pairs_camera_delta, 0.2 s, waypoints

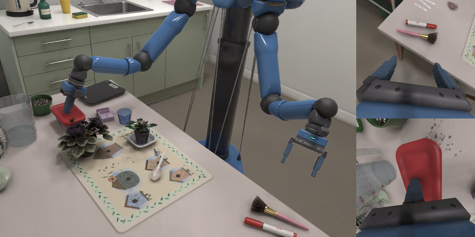R -493 -37 1275, -39 89 23, 66 10 74, 0. L 416 167 994, -42 91 -1, -86 -40 33, 94. Camera 760, 5 -84 -54

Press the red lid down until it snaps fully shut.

R: position x=-1 y=+18 z=+12 rotation rx=+0.7 ry=+0.4 rz=-0.7 grip=+3 | L: position x=-2 y=+0 z=-1 rotation rx=+0.0 ry=+0.6 rz=+0.1
